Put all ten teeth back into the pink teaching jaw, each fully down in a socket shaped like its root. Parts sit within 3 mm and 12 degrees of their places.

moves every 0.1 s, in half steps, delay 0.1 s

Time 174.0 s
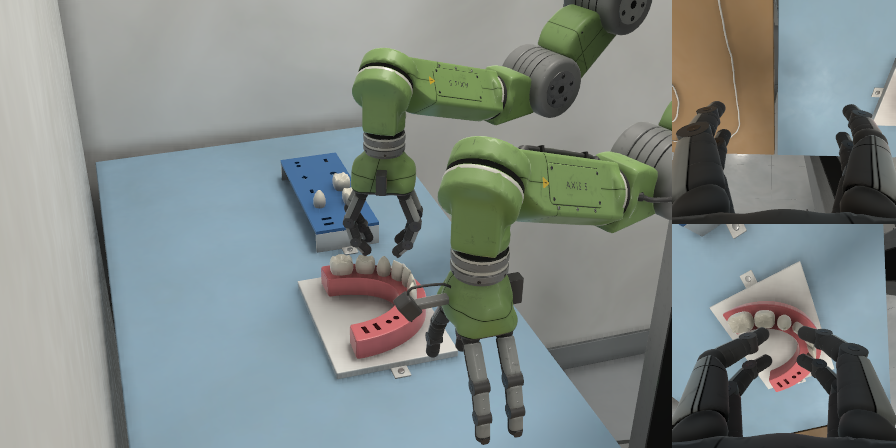C530 R508683556499600498600501491031t518476646i518524647m482523647r482477647e573638596 L530670452500600500474500596126t518574647i518426647m482426647r482574647e589628497

R459500601502480500500
R459500603502480500500
R459500603502480502500
R457500603502480502500
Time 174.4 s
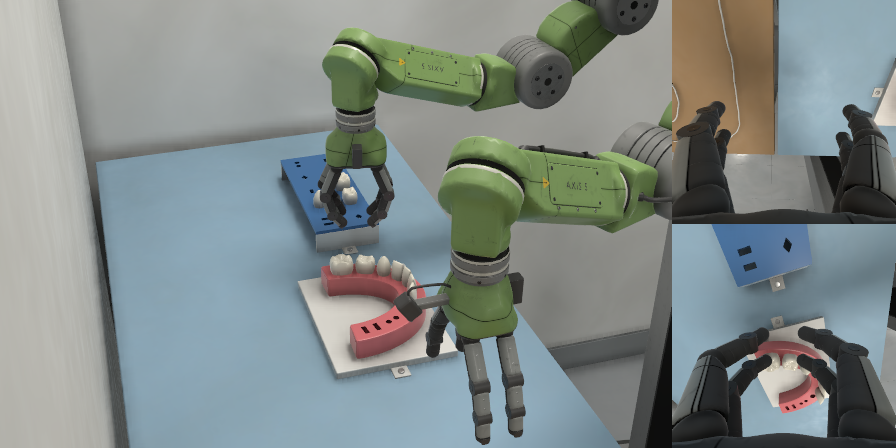C530 R498683577500600498600500505031t518476646i518524647m482523647r482477647e570636602 L530670451500600500474500596126t518574647i518426647m482426647r482574647e589628497

R457500601502480500500
R458502599502480500500e470478523 Le498502500
R465514586502482502500
R475530567502486502500
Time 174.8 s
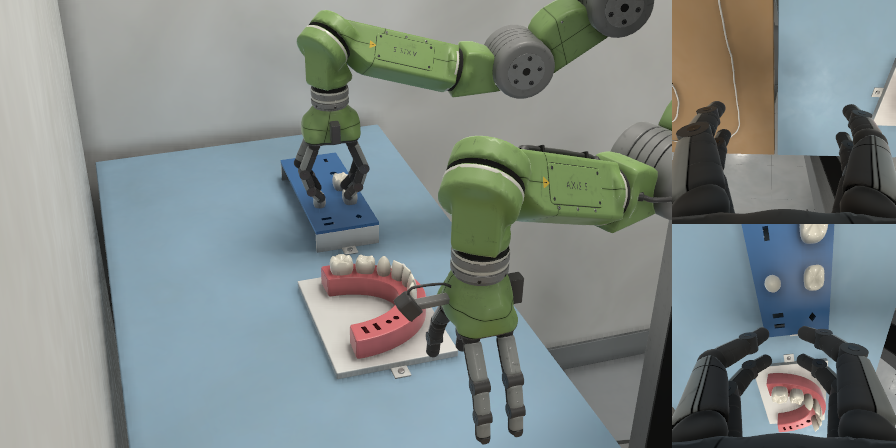C530 R489684599501600499598500520031t518476646i518524647m482523647r482477647e564633607 L530669452500600500474500596126t518574647i518426647m482426647r482574647e589628496

R488544538502492502500
R496548515502496502500
R502544502
R502530500
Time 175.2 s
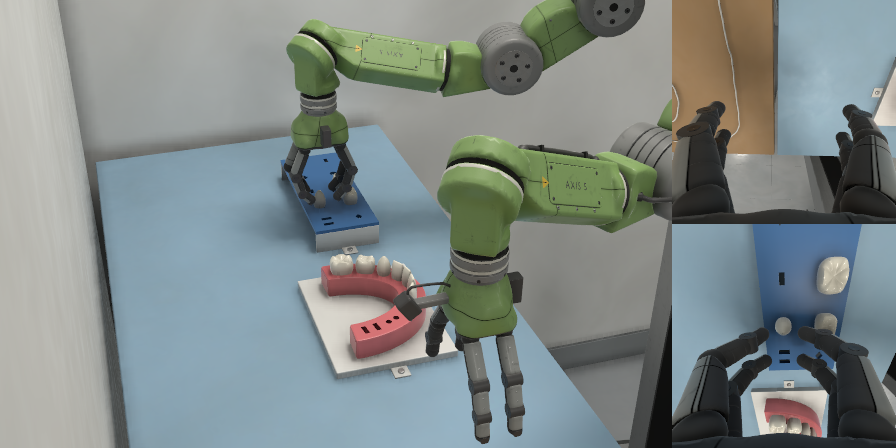C530 R486694606501600500597500526031t518476646i518524647m482523647r482477647e563635609 L530669452500600500474500596126t518574647i518426647m482426647r482574647e589628497

R502514500
hold
hold
hold
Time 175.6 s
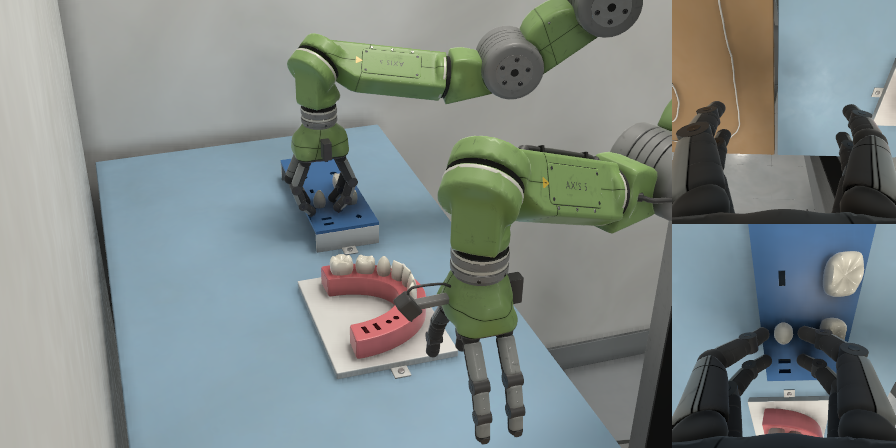C530 R486697605500600500597500526031t518476646i518524647m482523647r482477647e564636609 L530670452500600500474500596126t518574647i518426647m482426647r482574647e589628497

hold
hold
R502500500
hold
R502498500
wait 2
Rt500502500i500497500m500498500r500502500
Rt500507500i500492500m500492500r500508500
Rt500511500i500488500m500488500r500512500
